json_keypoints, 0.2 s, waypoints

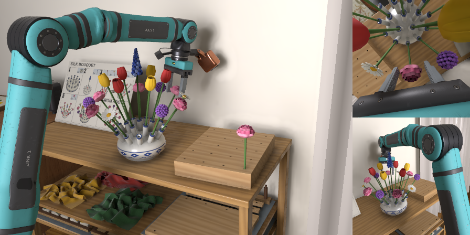R 354 643 206, -16 -10 -98, -82 57 7, 66. Base. Camera 740 -611 570, -28 90 -34, 96 28 -6
{"arm": {"points": [373.1, 655.8, 324.0, 388.7, 618.9, 203.0, 318.5, 667.9, 209.4]}, "base": [0.0, 0.0, 0.000]}

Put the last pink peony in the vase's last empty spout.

{"arm": {"points": [384.0, 663.8, 343.5, 399.7, 626.7, 222.6, 329.5, 675.6, 228.9]}, "base": [0.1, -0.2, 0.000]}
